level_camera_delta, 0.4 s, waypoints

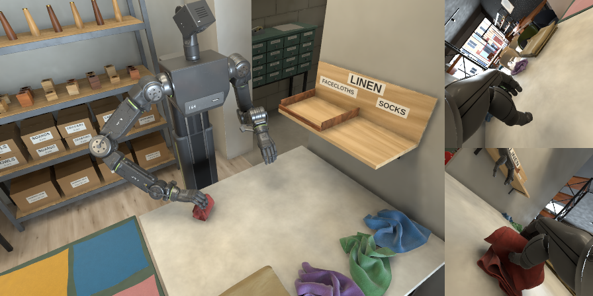R -147 860 790, 61 78 -12, 77 -62 -15, 15, tips 14 26 104, 18 54 105, 4 54 105, -10 50 103, -23 50 92. L 133 736 917, 12 97 -22, -15 24 96, 44, tips 12 -11 104, 18 -67 105, 4 -68 105, -11 -68 102, -23 -70 91. Base. Camera 907, -4 58 81, 100 8 0

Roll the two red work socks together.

R497502500498500493485t500506499i500496499m500499500r500498499l500500500 L500500500500500500501t500500500i500500500m500500500r500500500l500500500 B500500500
